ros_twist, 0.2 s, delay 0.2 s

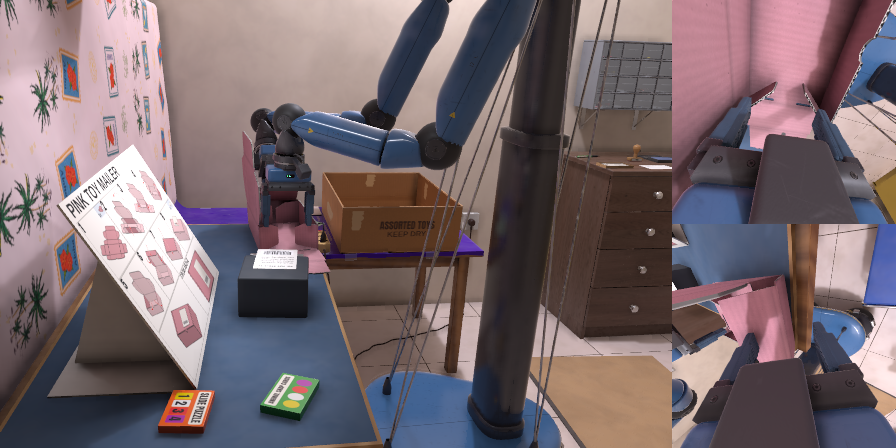R 492 -209 80, -5 64 -77, 7 -76 -64, 76. L 474 29 81, 2 0 -100, -100 -8 -2, 86. Base. Camera 593 1256 467, -18 -94 -30, -98 18 3

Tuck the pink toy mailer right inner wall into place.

right_twist: {linear: {x: -0.002, y: 0.054, z: 0.006}, angular: {x: 0.00, y: 0.00, z: 0.00}}
right_gripper: {position: 0.076}
left_twist: {linear: {x: 0.000, y: 0.000, z: 0.000}, angular: {x: 0.00, y: 0.00, z: 0.00}}
left_gripper: {position: 0.086}
cmd_vel: {linear: {x: 0.000, y: 0.000}, angular: {z: 0.00}}
